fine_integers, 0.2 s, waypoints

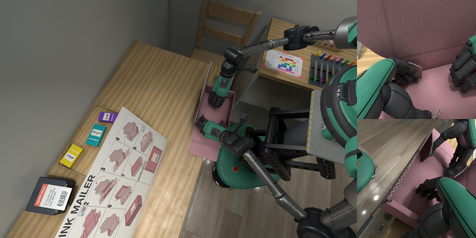R 410 -66 825, 3 -15 -99, -8 98 -16, 87, tips 15 -4 124, 21 97 125, 4 98 125, -12 98 121, -27 98 106. L 409 89 836, 4 -58 -81, -100 -6 0, 69, tips 15 -5 125, 21 -90 126, 4 -89 126, -12 -92 122, -28 -93 107. Base. Camera 472 417 1570, 11 -36 -93, -93 -36 2
40979,-6555,82482,-1241,31084,-2438,8652,1475,-389,12444,2132,9739,12504,401,9789,12495,-1249,9848,12148,-2750,9822,10553,40860,8949,83636,19298,-18118,6259,6915,1506,-545,12510,2087,-8998,12617,371,-8922,12550,-1231,-9180,12174,-2779,-9332,10731,0,0,0

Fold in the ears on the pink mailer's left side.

40934,-6692,81272,-1183,31161,-3095,9528,1490,-452,12432,2142,9812,12507,2,11461,12402,-1254,9796,12151,-2735,9809,10558,40751,11890,83612,19277,-18080,6266,8648,1506,666,12460,2087,-9912,12567,371,-10031,12551,-1232,-10082,12175,-2775,-9885,10486,5,0,0
